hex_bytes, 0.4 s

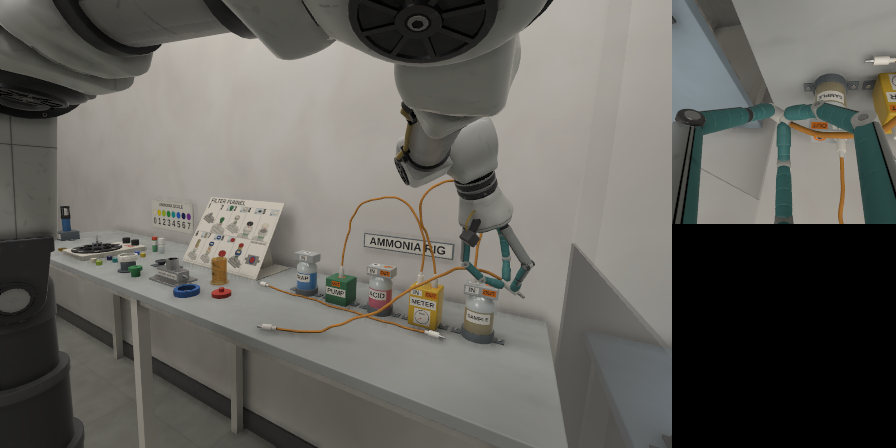R 322 177 564, 47 83 30, -37 -13 92, 11, tips 0 -18 199, 9 2 196, -7 4 196. Base. Camera 358, 0 14 99, 100 -3 0

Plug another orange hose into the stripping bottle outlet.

67B9F384D5D08FBC40FFF800800800800800800800800800800800800
